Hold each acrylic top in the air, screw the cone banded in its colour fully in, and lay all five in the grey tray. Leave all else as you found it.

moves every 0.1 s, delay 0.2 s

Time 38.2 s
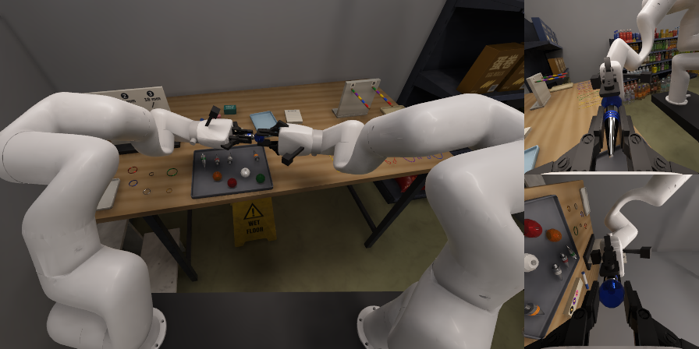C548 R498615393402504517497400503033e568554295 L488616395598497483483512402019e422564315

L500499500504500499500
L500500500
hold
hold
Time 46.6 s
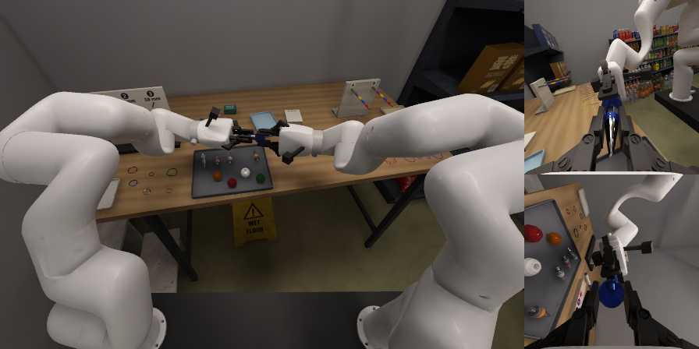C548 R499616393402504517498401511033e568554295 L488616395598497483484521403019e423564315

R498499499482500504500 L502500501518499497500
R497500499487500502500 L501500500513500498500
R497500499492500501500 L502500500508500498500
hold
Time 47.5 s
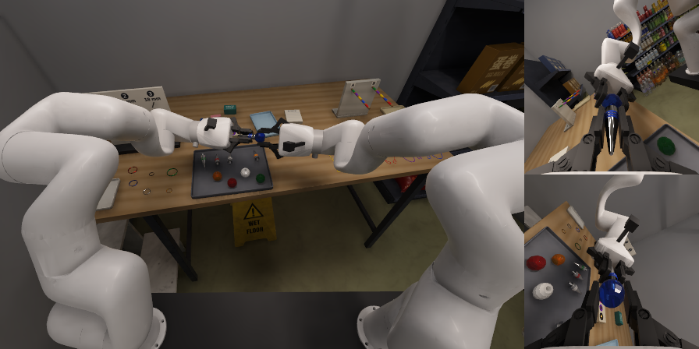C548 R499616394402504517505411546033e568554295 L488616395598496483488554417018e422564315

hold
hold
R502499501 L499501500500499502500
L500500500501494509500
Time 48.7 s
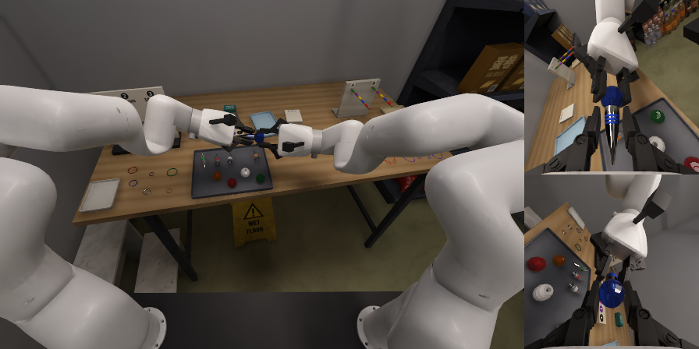C548 R498616393401504517504411546033e568554295 L488616395587547516487553416030e420551287

L502495500506480530500
L503496499506483527500
L503498499505484525500
L501499499504487521500
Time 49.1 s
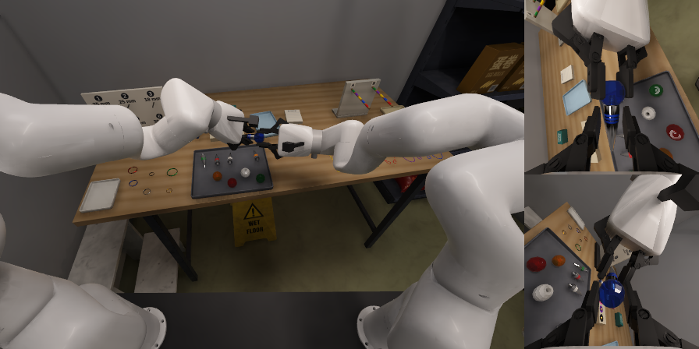C548 R498616393401504517504411546033e568554295 L488615395551576540488553416030e419549276

L500499501502491513500
hold
hold
L501500499
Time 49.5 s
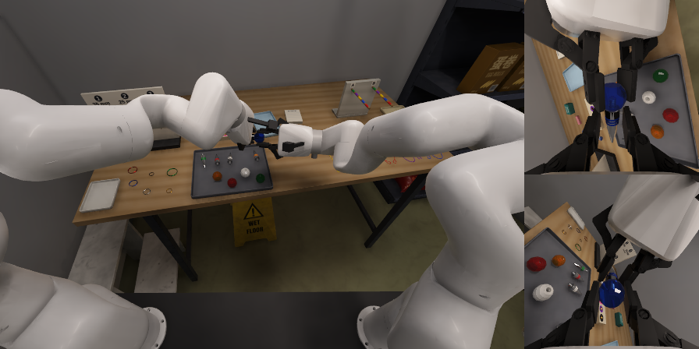C548 R498615393402504517504411546033e568554295 L489614394521583551487554417030e420549276

hold
hold
L500500500500500500470
hold
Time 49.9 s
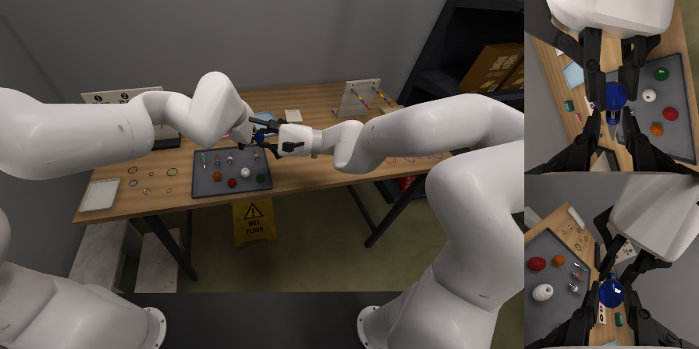C548 R498616393402504517504411546033e568554295 L489614394520584551488554417030e420549276

hold
hold
hold
hold
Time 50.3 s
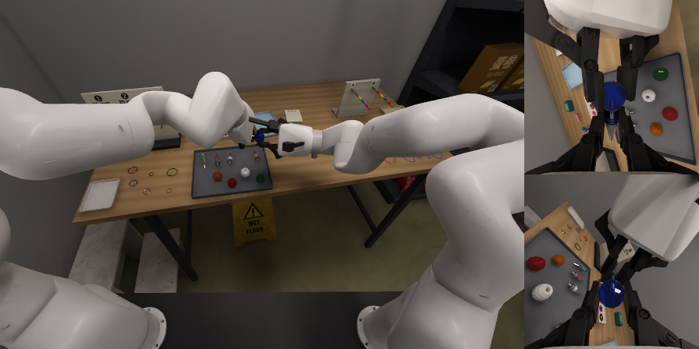C548 R498615393402504517505411546033e568554295 L489614394520584551488554416019e420549276

hold
hold
R500500499500499500514
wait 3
R503500500 L499500500
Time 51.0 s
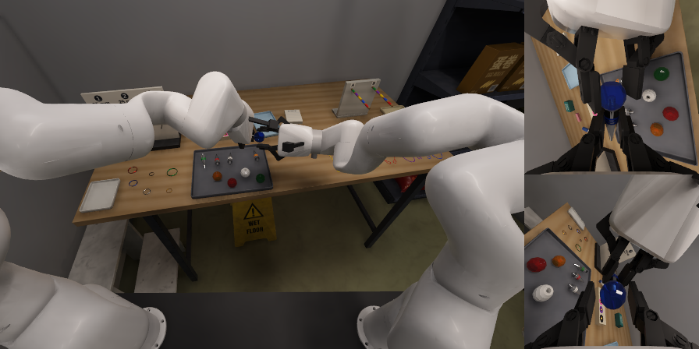C548 R498615393401504516504411546047e568554295 L489614394520584551488554417019e421549276

R509500499 L495500500
R518499497 L492502502500496498500
R529498496 L490505506498490496500
R535498495509500499500 L492510509496483494500
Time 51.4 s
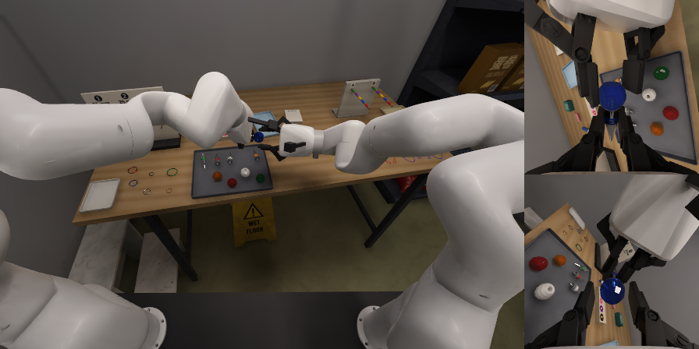C548 R500615393401504516504411546047e568554295 L487614394520584551488554417019e420549276

R538499495530499495500 L494514512493475491500
R531499496549498492500 L496517514492470489500
R518499497560497490500 L496519515491467488500
R507500499562497490500 L496519516491466488500
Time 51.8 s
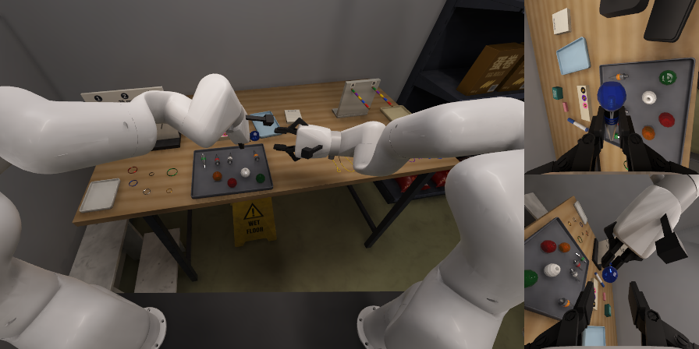C548 R513615391402504517500403523047e573552293 L485618398515585550515548414019e421549279

R500500499562497489500 L497519515491466488500
R499500501562498489500e496500500 L497519515491465489500
R499499500562498490500 L497519513491465489500
R500500500562498490500 L497519513492465490500e506509524
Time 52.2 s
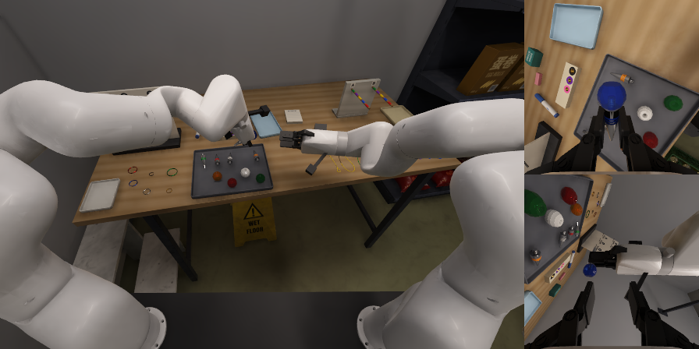C548 R516615390401504517488417445047e575552292 L483626404508589544558532425019e425551288

R500500500562498490500 L497519512493465490500
R500500500561498489500 L498519512494464491500
R500500500562498489500 L497518512495463490500
R500500500562498490500 L497520512496464491500
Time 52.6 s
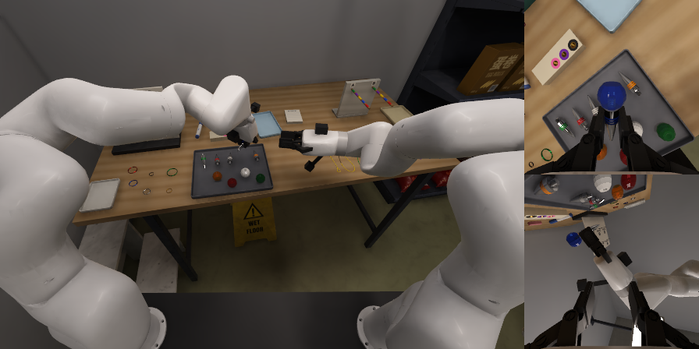C548 R516615390401503517483487402047e574552292 L482633409501593536590515459019e427554297

R500501500562498490500 L497522510497468492500
R499500500562497489500 L498524508498474494500
R500500500561498489500 L500528504499483496500
R500499500561498490500 L500528503500491497500
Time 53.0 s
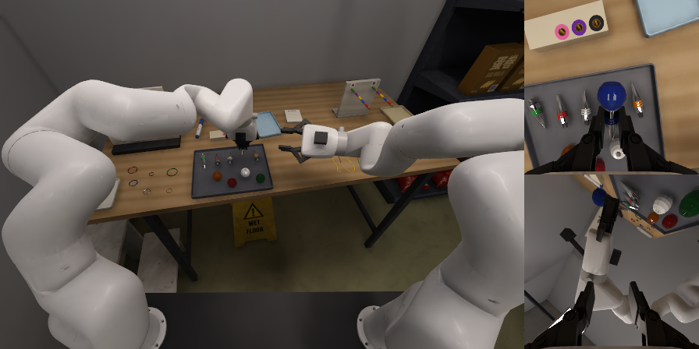C548 R516615390401503517489565425047e574552292 L481641413496595530600503503019e431559305

R500500500561498490500 L500526501500496499500
R500500500562498490500e496501500 L499520500
R500500500562498489500 L500513499
R500500499553498491500 L500506500
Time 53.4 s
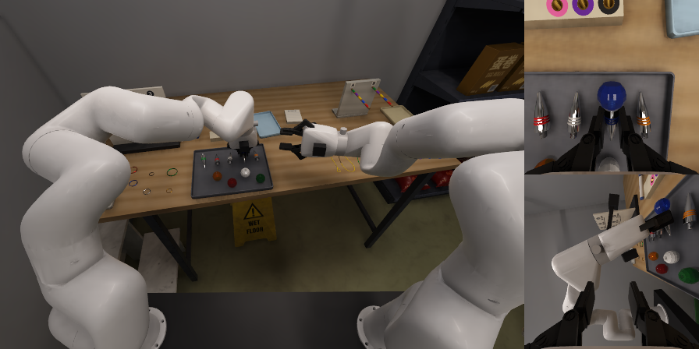C548 R516615391402503517503600497047e574552292 L481652414495596529599500515019e433562309

R501500500532499495500 L500503501
R500500500
hold
hold
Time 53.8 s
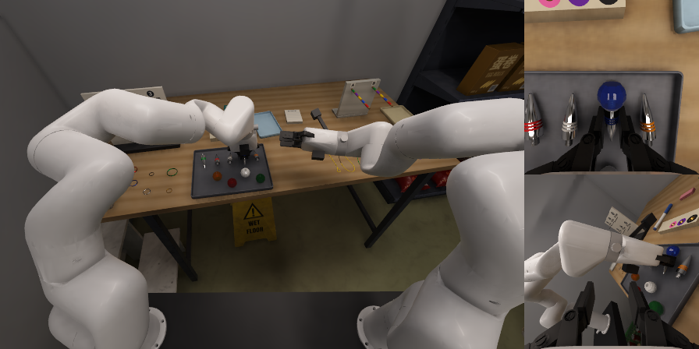C548 R516615390402503517512585552047e573552292 L481654414495596529599500515019e434562310

L500500499500500500526
hold
hold
hold
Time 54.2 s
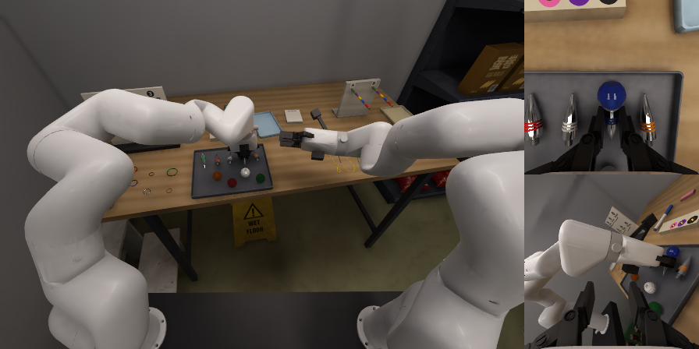C548 R516615390401503517512584553047e573552292 L481655414495596529599500515024e434562310

L500499500
R500500500508499498500 L500489500
R500500500519499496500 L500476500
R500500500530499495500 L501465499500497499500
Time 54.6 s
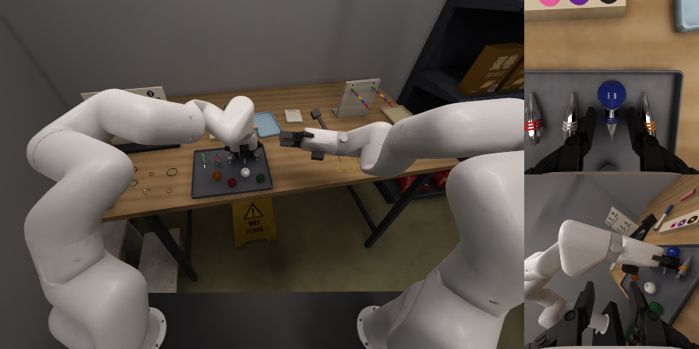C548 R516615390401503517512584553047e573552292 L481654414495596529599500515045e434562310

R500500500536499494500 L501465494499491499500
R500501500535499494500 L501474487498482498500
R500500500531499495500 L502483482497474498500
R500500500520499497500 L501494477496467497500
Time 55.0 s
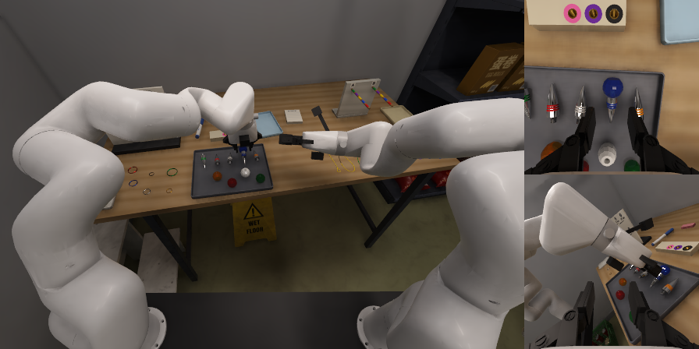C548 R516615390401504517516555582047e573552292 L481642413494596528597499522045e433560306

L501499475495464497500
R500500500502500499500 L501499475496463497500
L502500475496462497500
R500499500500500500500 L503502474496463497500
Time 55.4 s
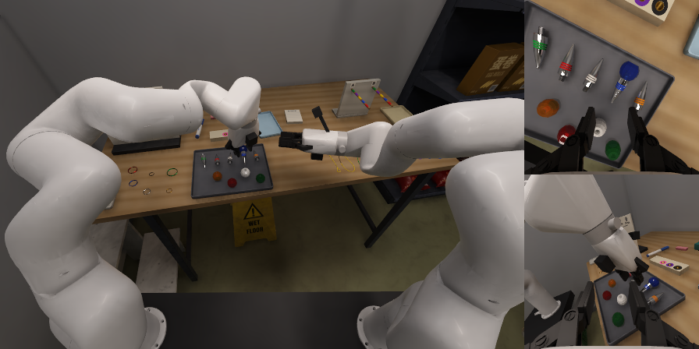C548 R516615390401503517517534592047e573552292 L481639404488597520579497562045e434558303

R500500500 L502501475496464497500
L502503478496469497500
L501505483497476498500
L500507490498485499500
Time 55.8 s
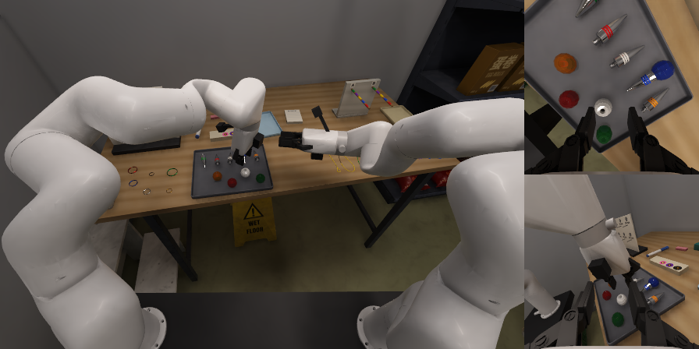C548 R516615390401504517517534593047e574552292 L482640394486599508540498592045e435558301

L500507495
L501506498499498499500
hold
hold
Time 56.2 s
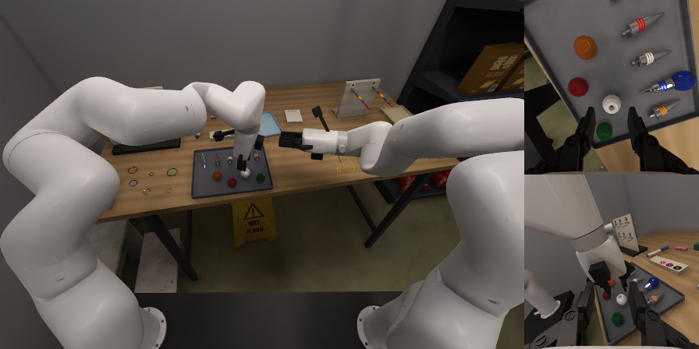C548 R516615390401504517517534592047e574552292 L483642391486599504523499597045e435557300

hold
L501509501
L501519501
L501527500
L501525500
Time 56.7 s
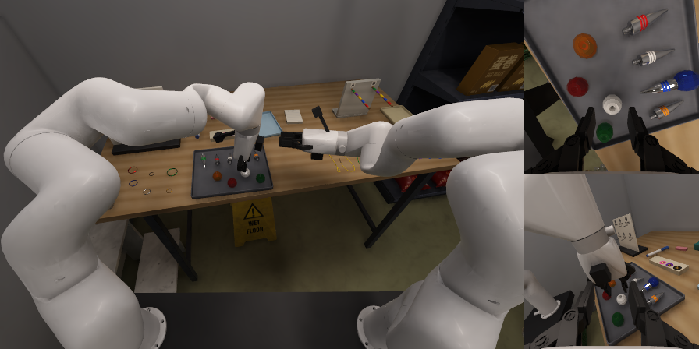C548 R516615390401504517517534592047e574552292 L483643391487599504523499597045e435558301

L501518500
L500513499
L500505500
hold
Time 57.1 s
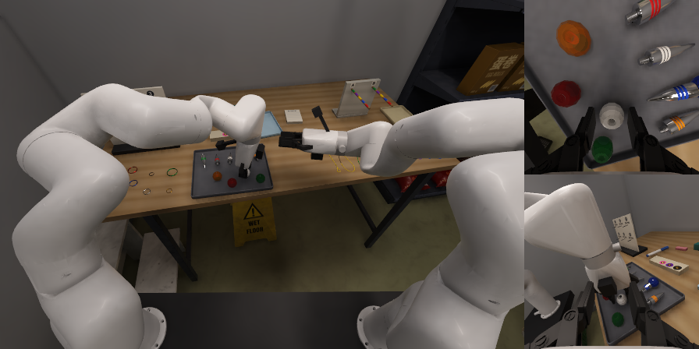C548 R516615390401504517517534592047e574552292 L483652391487599503523500597045e437559303

hold
hold
L500500500500500500460
L500500500500500500460
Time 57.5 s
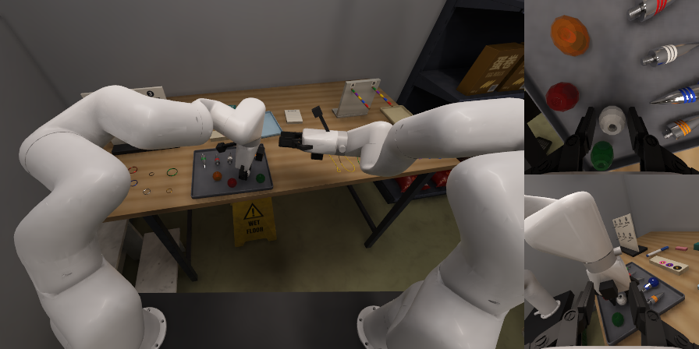C548 R516615390401504517517534592047e574552292 L483654391487599503523500597045e437559303

L500500500500500500460
L500500500500500500465
L500498500
L500487500
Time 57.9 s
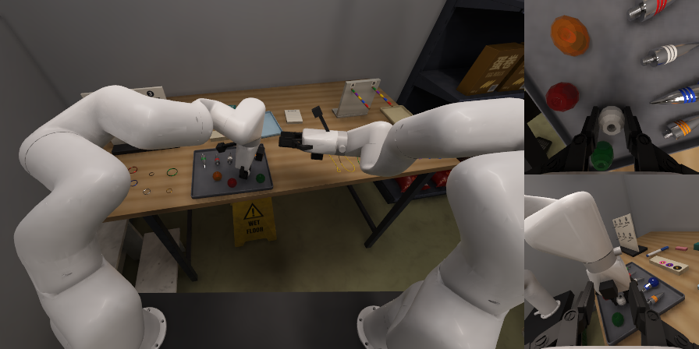C548 R516615390401504517517534592047e574552292 L483654391487599503523500597033e437559303

L501474501
L502463502502502496500
L503462502503506492500
L505467506504513483500
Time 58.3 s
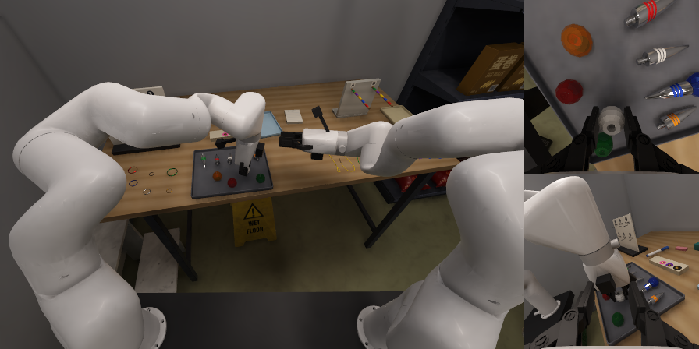C548 R516615390401504517517534592047e574552292 L483650391487599503523500597033e436559302

L508474512504519475500
L509480515504522469500
L509482515505523465500
R496500501 L511482512507522463500
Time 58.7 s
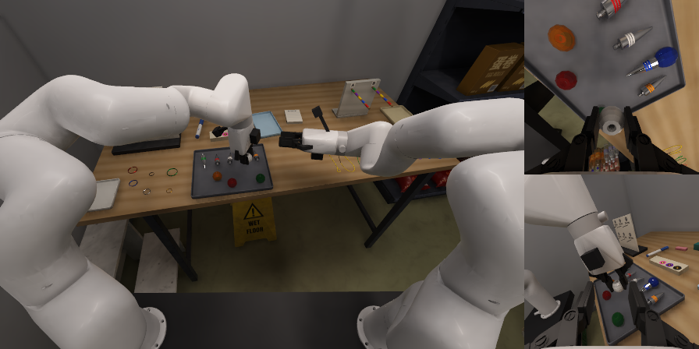C548 R516615390401504517517534592047e574552292 L486636394512599508539487591033e430555296

R492500501 L510483510507520462500
R489501501 L510483507508518461500
R490500501 L510482505510516460500
R491500502 L510482501512515460500
